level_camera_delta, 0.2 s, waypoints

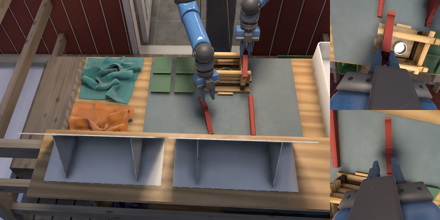R 94 1249 917, 7 97 -24, -96 0 -29, 32. L 266 1181 1095, -2 96 -26, -100 0 8, 20. Base. Camera 1366, -6 82 57, 100 7 0

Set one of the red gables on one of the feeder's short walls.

R494514474499515500500 L500502500501502500480 B500500500
